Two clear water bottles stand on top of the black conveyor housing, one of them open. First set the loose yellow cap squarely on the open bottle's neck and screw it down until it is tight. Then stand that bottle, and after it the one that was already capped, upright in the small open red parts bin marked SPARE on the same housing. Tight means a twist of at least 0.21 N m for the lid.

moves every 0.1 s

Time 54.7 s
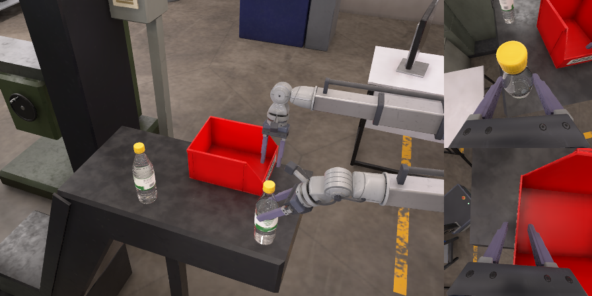C539 R545720499490596472406500535043e576660507 L533705434439572534548500588064e597660408

R499482497482501507500 L503494498501500502500
R499479497482501507500 L504494498501500503500
R498477498482501507500 L505493498502500503500
R498475499482501508500 L506492498502500504500
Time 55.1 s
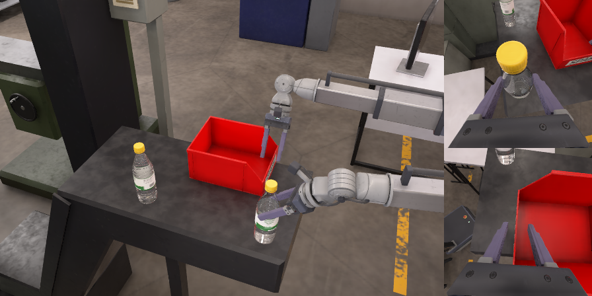C539 R544713498481584450407500537043e580660519 L534703433437569535548500588064e599660407

R497472499482502508500 L506489498503500505500
R497470500482502507500 L507487497503500506500
R495468500482503507500 L508486498504500506500
R494466502482504508500 L509484499504500507500
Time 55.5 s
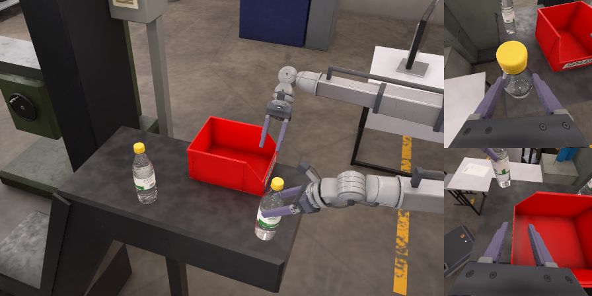C539 R543704498472570434408500539043e583660529 L536700433433564537548500588064e604660405

R493464503482505508500 L510480501505500509500
R491464506483506508500 L512477503505500511500
R489467507485506507500 L513476506506500511500
R488473507489507506500 L512477509506501510500
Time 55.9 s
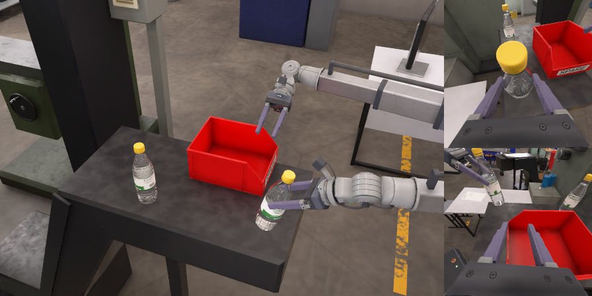C539 R539690501459547422411500546043e586660536 L540692434424551542548500588064e613660404

R491481506493506505500 L508482508504501507500
R496490502 L504490504502500504500
hold
hold
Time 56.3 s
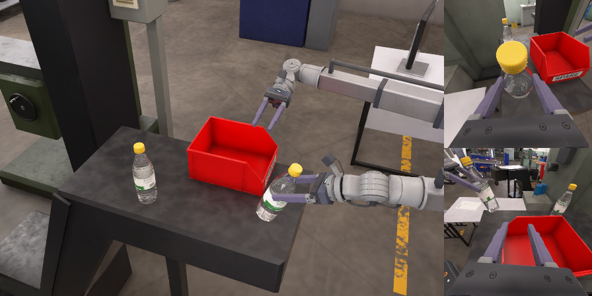C539 R536685502453540421414500551043e587660538 L542688436422544544549500587064e616660404

hold
R495493503498503501513 L506490508502501504500
R489487508495507502500 L509482517504501508500
R482484514494510504500 L513474530506501511500
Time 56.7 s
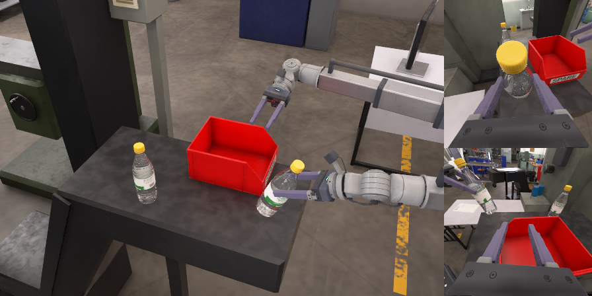C539 R533683504449537422416500555050e587660539 L544685440420540545549500587064e618660406

R478483517494513505500 L514469539507502512500
R476485519495514504500 L514469545507502512500
R476487520496515504500 L512472546507502511500
R474489521497516503500 L509478549506503508500
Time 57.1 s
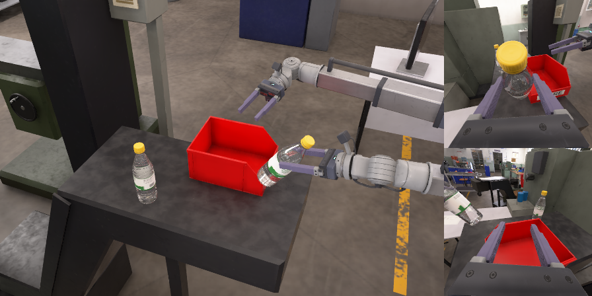C539 R524678512434529431428500569056e587660541 L548674457416523550551500586064e625660418

R472490522498518503500 L505484551504504506500
R470491523498518503500 L498495551501504502500
R470492524499518502500 L492506548498504498500
R470494524499518502500 L485518543495505493500
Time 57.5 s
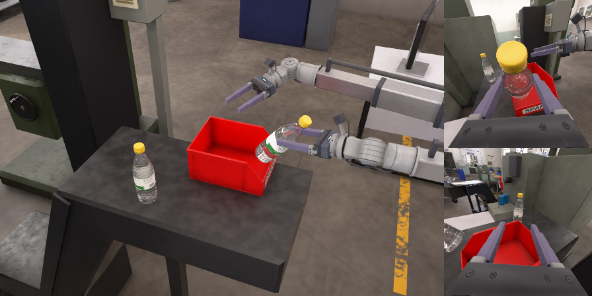C539 R512676521418524448446500584056e584660540 L548673478419520554556500583064e622660433

R471495523499518502500 L480525538493506490500
R474495521500517502500 L477530532491506487500
R476495519500516501500 L478532528490505486500
R478494518500514501500 L480532523489504486500
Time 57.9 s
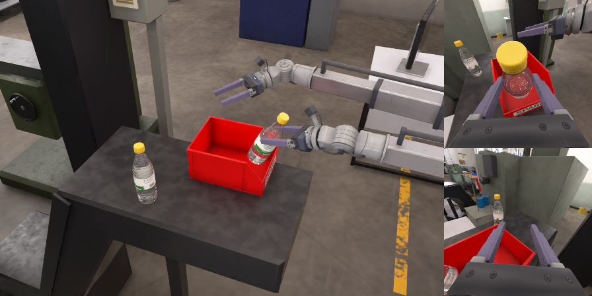C539 R500675531408523468467500594056e580660538 L539685492428540557562500578064e607660446

R480495517500513501500 L482531520489503487500
R482496515500512501500 L484529516489502487500
R484496513500511501500 L486526514490501488500
R487496511500509501500 L489521510492501490500
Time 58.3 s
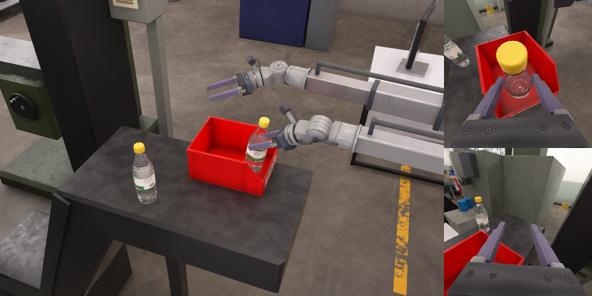C539 R492674537404522484483500599056e575660535 L532698500439561551565500576064e593660456

R491496509500507501500 L492515507493500492500
R494496507500505501500 L495510504495500494500
R496496504500504501500 L498506503497500496500
R498497501 L499502501499500498500
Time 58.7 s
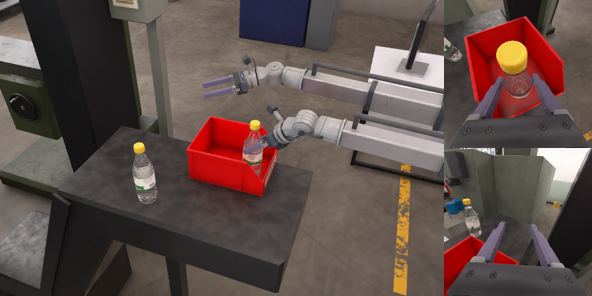C539 R489674541403521491491500600056e572660534 L529704502446570546565500576064e585660462

R500497499500501500500 L501499500499500499500
hold
hold
hold
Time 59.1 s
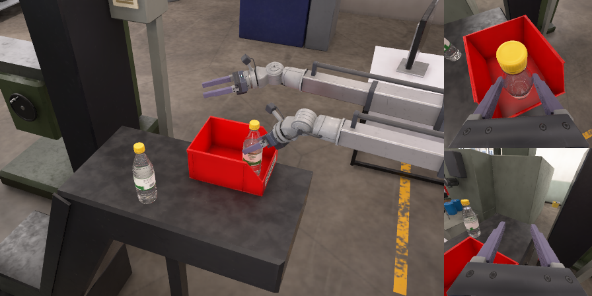C539 R489673541403521492492500600056e572660534 L528704502446571546565500576064e585660463

L501500499500500499514
L501500499500500499512
hold
hold
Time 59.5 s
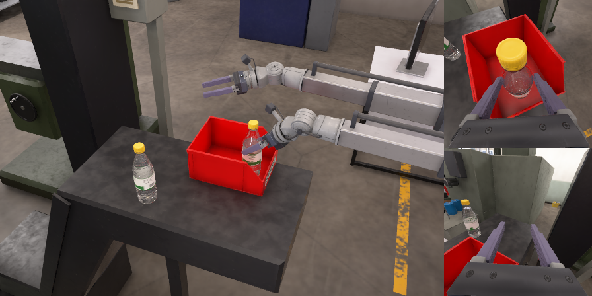C539 R489673541403521492492500600056e572660534 L529705502446571545565500576070e585660463

hold
hold
L502497498
L508493493502501503500
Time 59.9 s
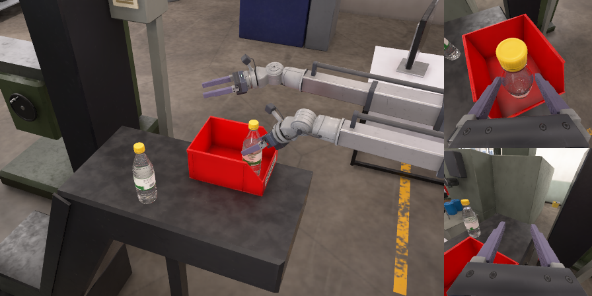C539 R489673541403521492492500600056e572660534 L529705502447571546565500576076e585660462

R500498498 L515488487504501506500
R497497493 L525480480506502509500
R492496487500499501500 L531475475507504512500
R484496476500498501500 L535475470506508513500
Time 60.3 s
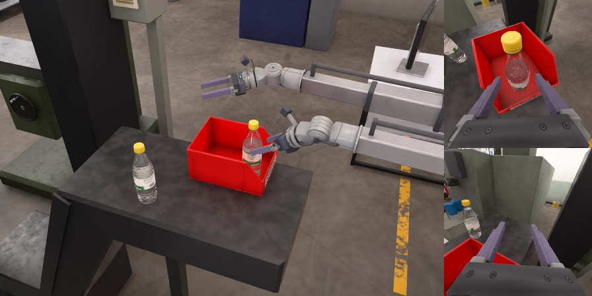C539 R487673539403521492491500600056e570660532 L537699496441561552567502574076e597660452

R476496466500497501500 L534478468504511512500
R471497458500497501500 L529485466502512509500
R469496455500497501500 L523493464500511505500
R469496453 L519501460498509501500
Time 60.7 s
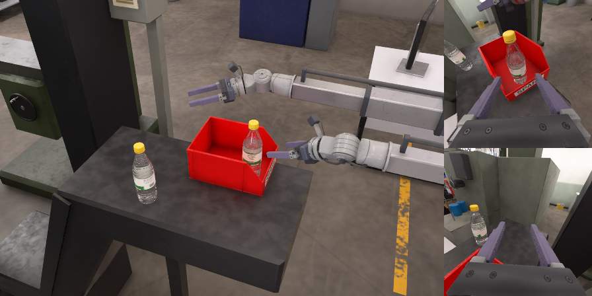C539 R477673526403520488488500599056e560660522 L548693484441553562576508565076e608660434

R469495453500498501500 L516506457497507497500
R471495453500499502500 L514510453497505494500
R472494452 L512513450496504493500
R474494451500502502500 L511514449495503492500
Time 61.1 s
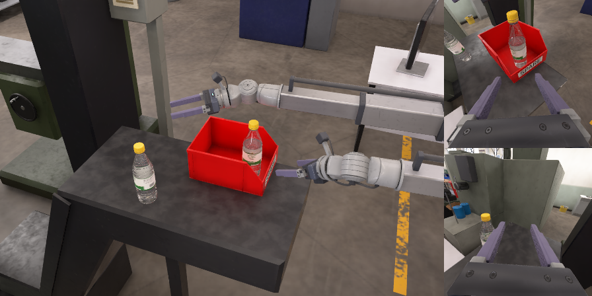C539 R465672508403518486486500599056e548660506 L553696467450557564582507557076e609660417

R476493452500503502500 L510514450495503492500
R477493452500505502500 L510513454495502492500
R476493455500506502500 L509512460495502493500
R476494461500506502500 L507509470496501495500
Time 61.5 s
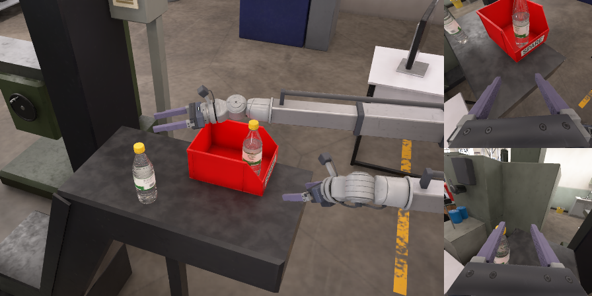C539 R453670486401515492492500600056e539660487 L557702446459568562584502554076e608660403

R478495470500506502500 L504505479497500497500
R481496478500505501500 L503502489499500498500
R485497483500504501500 L502501494
R489497489500503500500
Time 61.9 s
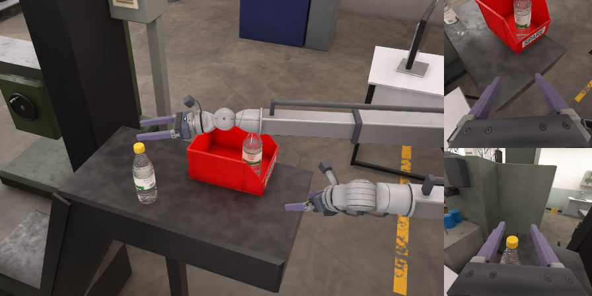C539 R444669477401514499499500600056e531660475 L558704440462570560585500553076e607660399

R493498492500502500500
hold
hold
L502498499
R502497499
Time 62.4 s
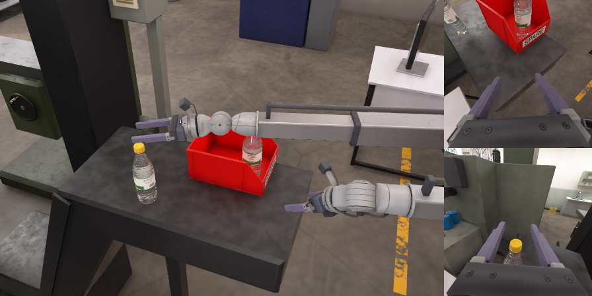C539 R442669475401514501501500600056e529660472 L558704440462570560585500553076e607660399

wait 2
R501498499 L501499499
R501503499e500504500 L501504499e499504501
R502511499e500512500 L501512499e499512501
R502520499e500520500 L501521499500500500500e499520501
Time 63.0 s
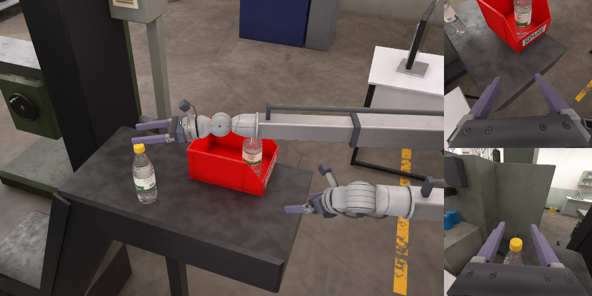C539 R442671475401514501501500600056e529662472 L558706440462571560584500553076e607662399

R502525499e500524500 L501525499e499524501
R501524499e499524500 L502525499e500524501
R501519499e500523500 L502521499e501523500
R502511499e500515500 L502513499e500515500
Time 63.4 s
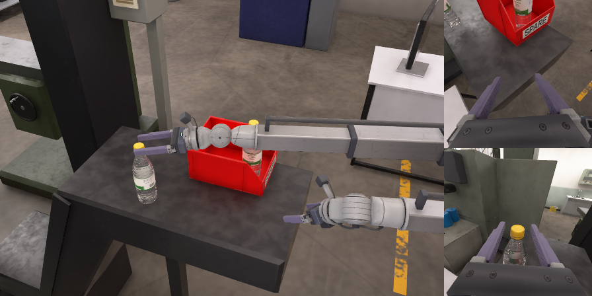C539 R442681475401514501501500600056e529672472 L558717440462571560584500553076e607672399

R502503499
hold
hold
hold
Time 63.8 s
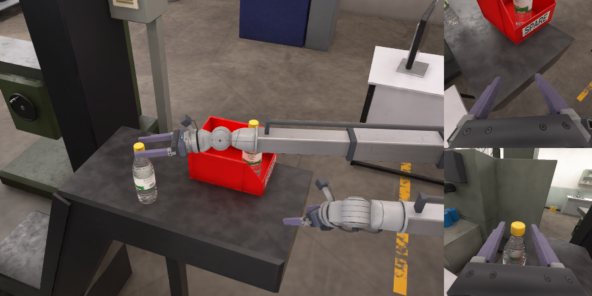C539 R442683475401514501501500600056e529673472 L558718440462571560584500553076e607673399

hold
R501498500500500500460
R502498499500500500460
R502497499500500500460
hold
R501497499500500500460
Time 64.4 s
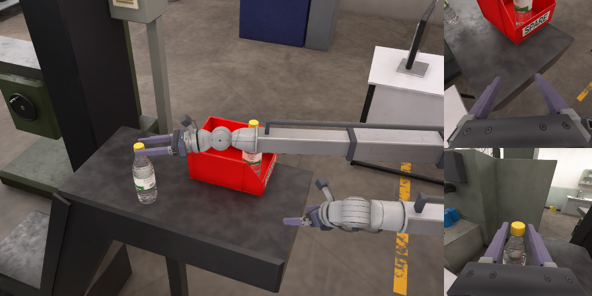C539 R442682475401514501501500600038e529673472 L558718440462571560584500553076e607673399

R501498499500500500460
R501498499500500500467
hold
hold
R502498499
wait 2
R503497499
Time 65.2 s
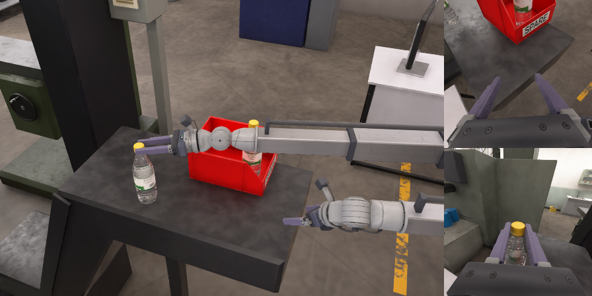C539 R442682475401514501501500600030e529673472 L558718440462571560584500553076e607673399

R506496500500500501500
R511494500499500502500
R515492500499499503500
R521490499500499503500
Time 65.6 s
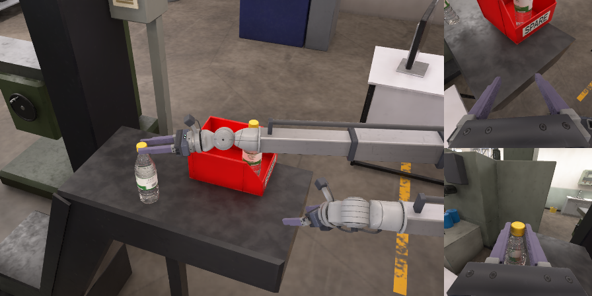C539 R444682475401513501501501600030e532673472 L558718440462571560584500553076e607673399

R525490500501499503500
R528491500500498503500
R528492500
R526494500500498502500
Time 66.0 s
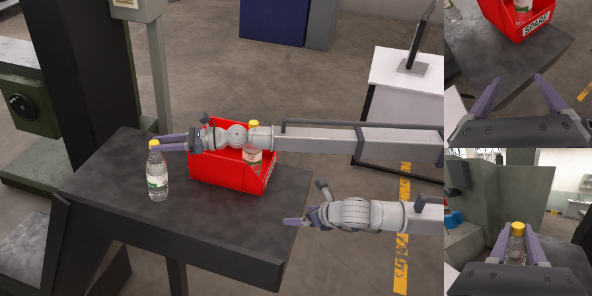C539 R455680475400509498498500600030e542673474 L558718440462571560584500553076e607673399

R522495499
R516495500
R511496499
hold
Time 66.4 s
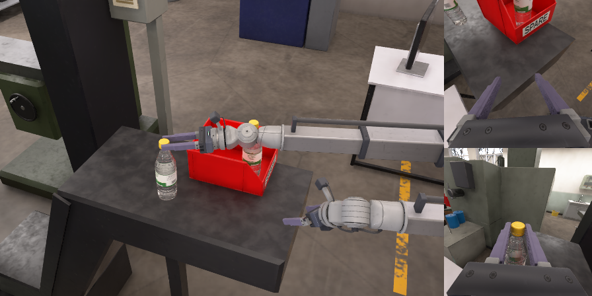C539 R461679476400509497497500600030e549673475 L558718440462571560584500553076e607673399

hold
hold
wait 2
R503496498
hold
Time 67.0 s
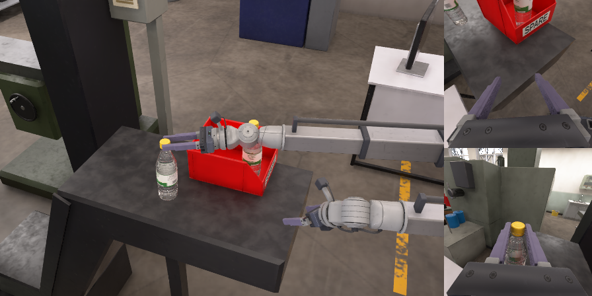C539 R461679476400509497497500600030e549673474 L558718440462571560584500553076e607673399

hold
hold
R502495499 L501497500
R502492499e500495501 L502494500e499495501
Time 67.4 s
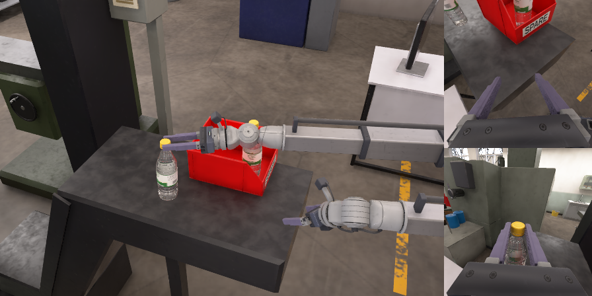C539 R461679475400508497497500600030e549673474 L558718440462570560584500553076e607673399

R502485499e500488501 L502487499e500488501
R502476499e500481501 L502478499e500481500
R503469499e500477501 L502471499e501477499
R503466499e500475501 L502467499e501475498
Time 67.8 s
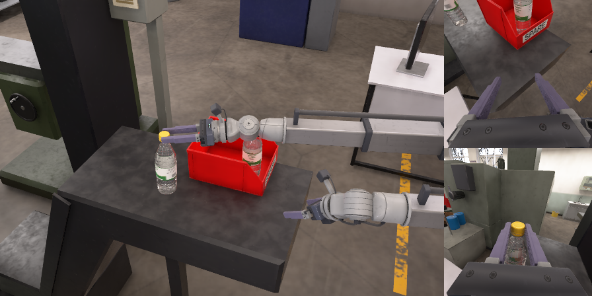C539 R461671475400508497497500600030e549667474 L558710440462570560585500553076e607667399

R502467499e500476501 L502468499e502476498
R502469499e499476500 L502470500e500476500
R502470498e500477500 L502472500e500477501
R502470498e500476500 L502471500e500476500
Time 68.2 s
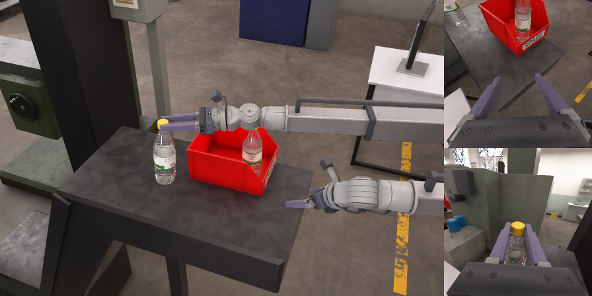C539 R461662475400507497497500600030e549657474 L558701440462569561584500553076e607657398

R502473498e499476500 L502474499e499476501
R502479499e499479501 L502480499e498479502
hold
hold
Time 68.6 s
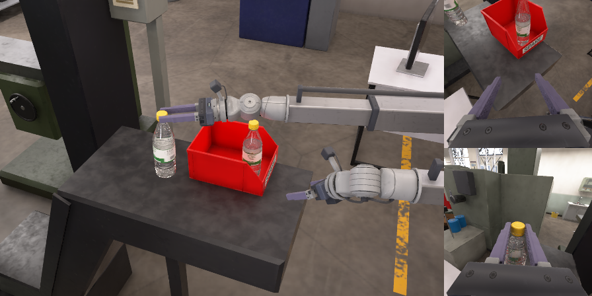C539 R461655475400509497497500600030e549649474 L558693440462571560585500553076e607649399

R502497499
R502496499500500501500
hold
hold
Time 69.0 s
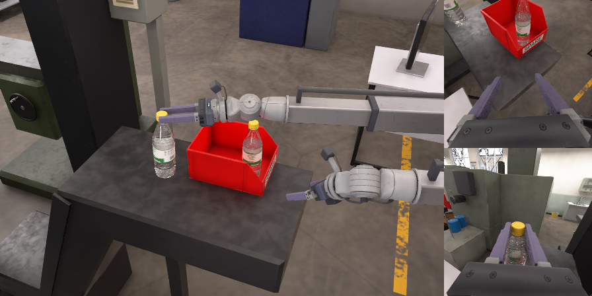C539 R461655475400508497497500600030e549649474 L558694440462571560585500553076e607649399

R505494499500499501500
R509492499500499502500
R514489500500498504500
R518487501500497505500
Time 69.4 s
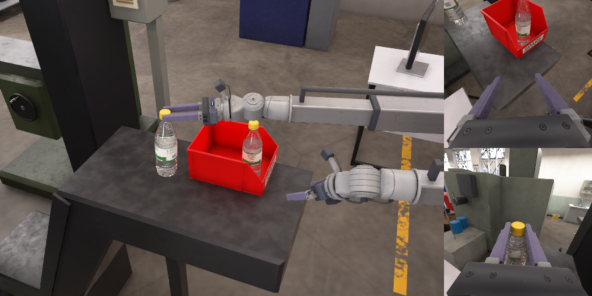C539 R464653475400506495495500600030e551649475 L558694440462571560585500553076e607649399

R525484504500496506500
R532482508499495507500
R537481514499495508500
R539482517499495507500
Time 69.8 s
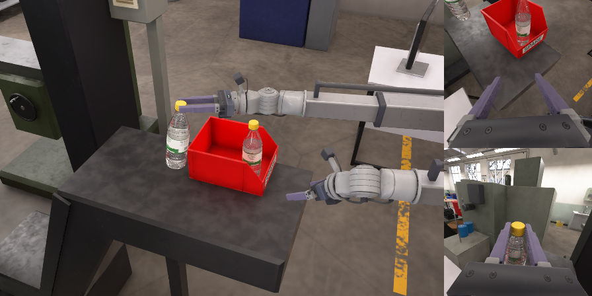C539 R477648480401497488488501599030e562649481 L558694440462571560585500553076e607649399

R538485522500495506500
R537488525500495505500
R535491528500496503500
R534493529499496502500
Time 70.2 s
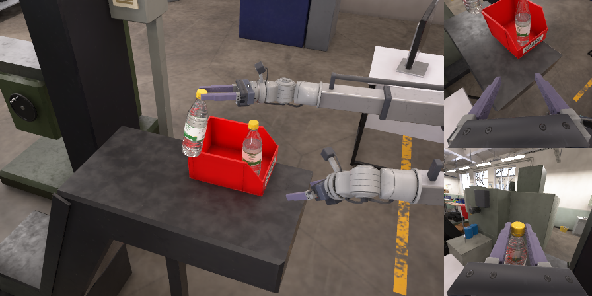C539 R491645490402492482482500598030e575649493 L558693440462571560585500553076e607649399

R531496531500496501500
R528498533500497500500
R525502536501497498500
R521506536501497496500
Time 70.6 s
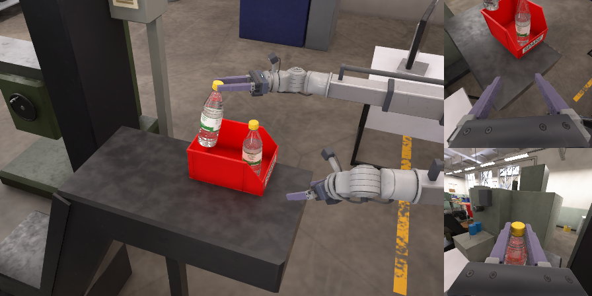C539 R501646504403495477477500597030e585649507 L558693440462571560585500553076e607649399

R516512537502497494500
R510516534502497492500
R504518528503498491500
R499517519502498491500
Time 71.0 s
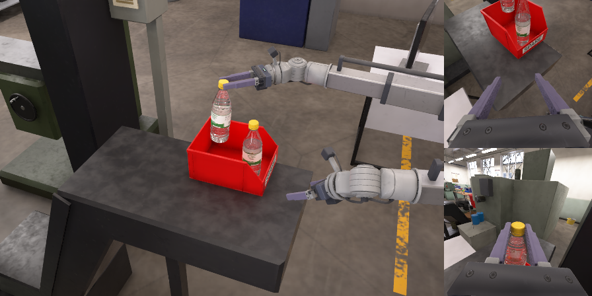C539 R504653516404505474474500597030e588649521 L558693440462571560585500553076e607649399

R497512510502499493500
R497507504501500496500
R499502500501500498500
hold
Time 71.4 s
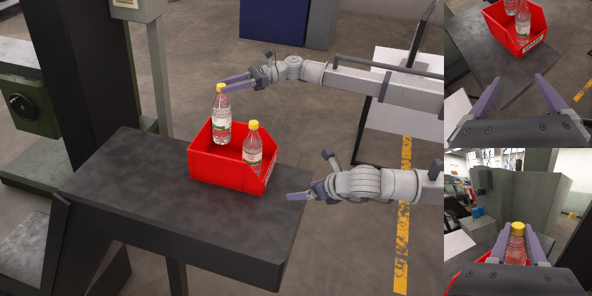C539 R503658519405513473473500596030e585649524 L558693440462571560585500553076e607649399

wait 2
R501498499 L501500499
R501504499e500507500 L501506499e499507501
R501513499e500516500 L501514499e500516501
R502521499e500522500 L502522499e499522501
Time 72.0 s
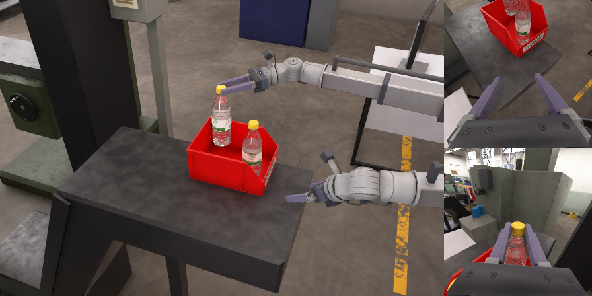C539 R503661519405513473473500596030e585652524 L558696440462571560584500554076e607652399

R502526499e500524500 L502528499e498524503
R502527499e500524500 L502529499e498524503
R502525499e500524500 L501527499e498524502
R502523499e500524500 L501526499e499524501
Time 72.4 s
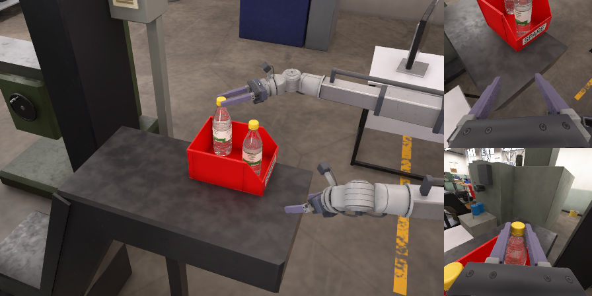C539 R503671519405515473473500596030e585662524 L558706440463572559584500554076e607662399

R502523499e500524500 L501525499e499524501
R501520499e500524500 L502522499e500524500
R501514499e500521500 L502516499e502521498
hold
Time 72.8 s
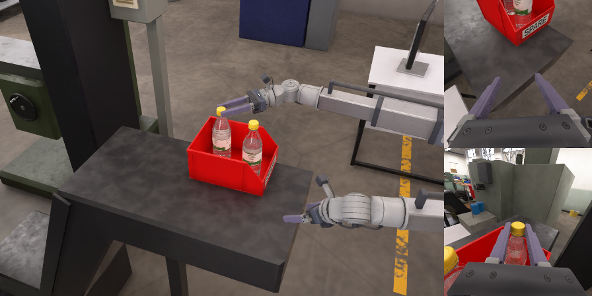C539 R503681519405514473473500596030e585672524 L558716440462571560585500553076e607672399

L501500499
hold
hold
hold
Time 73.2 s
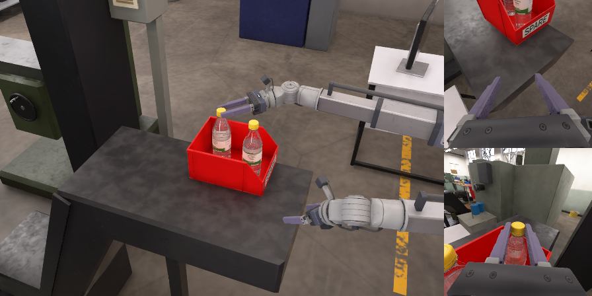C539 R503681519405513473473500596030e585672524 L558717440462571560584500553076e607672399

hold
hold
R501498498500501500500
R500499498
hold
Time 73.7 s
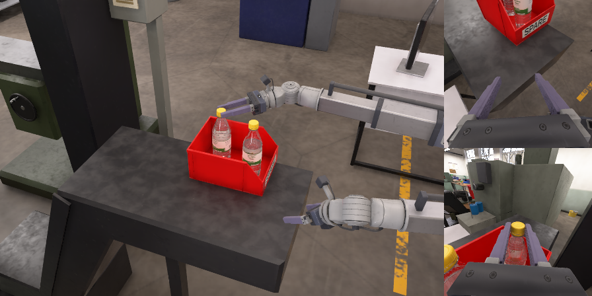C539 R503681519404514474474500596030e585672524 L558717440462571560585500553076e607672399

hold
hold
R500500499500499499527
hold
hold
